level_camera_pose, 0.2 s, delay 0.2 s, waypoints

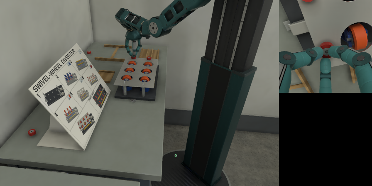R -33 518 1230, 0 100 -1, -80 -1 -60, 11, tips 0 -13 152, 12 7 154, -12 7 154. Base. Camera 632, 0 55 84, 100 -1 0
R492629557500600499420499440011t500500500i500500500m500500500 B500500500

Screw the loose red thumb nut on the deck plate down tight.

R492629557500600500493500400010t500501501i500500499m501500499
